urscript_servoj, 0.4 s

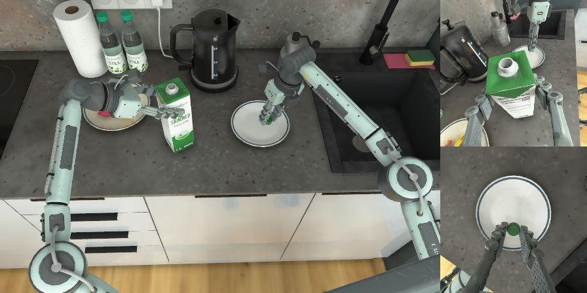R joints 110 -7 -101 29 -66 91 -169, 708 68 68, 12 14 -98, 44 -90 -7, 26. L joints -51 123 59 61 155 -75 -63, 671 341 179, 39 -73 -56, -88 -47 0, 66. Torso joints 239. Camera 79 239 847, 56 -3 -83, -3 -100 1
servoj([1.9277, -0.1288, -1.7627, 0.5126, -1.1503, 1.5878, -2.9424]) # right
rq_move(198) # right
servoj([-0.8915, 2.1427, 1.0302, 1.0670, 2.7111, -1.3005, -1.1027]) # left
rq_move(110) # left
set_torso([0.239])

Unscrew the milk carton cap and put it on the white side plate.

servoj([1.9181, -0.1318, -1.7670, 0.5084, -1.1564, 1.5813, -2.9468]) # right
rq_move(255) # right
servoj([-0.8904, 2.1384, 1.0294, 1.0730, 2.7101, -1.2973, -1.1016]) # left
rq_move(118) # left
